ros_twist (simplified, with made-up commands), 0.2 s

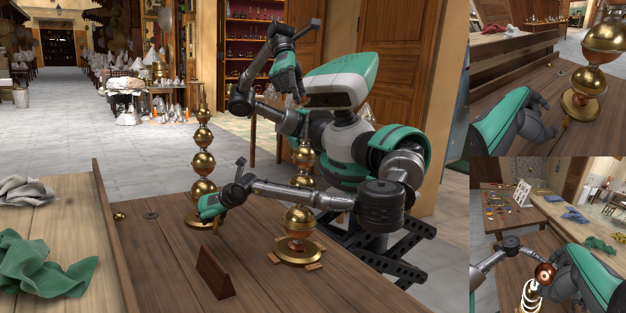R 398 103 464, -28 33 -90, 77 64 0, 25, tips 14 18 124, 15 73 125, 7 45 62, -10 43 56, -22 42 51. L 586 -47 89, -29 -49 -82, -86 50 1, 21, tips 15 -21 125, 15 -72 125, 6 -43 74, -10 -40 66, -21 -39 60. Base. Camera 950 877 578, -41 -87 -29, -91 42 2

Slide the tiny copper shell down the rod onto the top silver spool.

right_twist: {linear: {x: -0.042, y: 0.054, z: -0.033}, angular: {x: 0.03, y: 0.02, z: 0.00}}
right_gripper: {position: 0.010}
right_thumb: {thumb_x: 0.000, thumb_y: 0.000, thumb_z: 0.000}
right_index: {index_x: 0.000, index_y: 0.000, index_z: 0.000}
right_middle: {middle_x: 0.000, middle_y: 0.000, middle_z: 0.000}
right_ring: {ring_x: 0.000, ring_y: 0.000, ring_z: 0.000}
right_little: {little_x: 0.000, little_y: 0.000, little_z: 0.000}
left_twist: {linear: {x: 0.000, y: 0.000, z: 0.000}, angular: {x: 0.00, y: 0.00, z: 0.00}}
left_gripper: {position: 0.021}
left_thumb: {thumb_x: 0.000, thumb_y: 0.000, thumb_z: 0.000}
left_index: {index_x: 0.000, index_y: 0.000, index_z: 0.000}
left_middle: {middle_x: 0.000, middle_y: 0.000, middle_z: 0.000}
left_ring: {ring_x: 0.000, ring_y: 0.000, ring_z: 0.000}
left_little: {little_x: 0.000, little_y: 0.000, little_z: 0.000}
cmd_vel: {linear: {x: 0.000, y: 0.000}, angular: {z: 0.00}}
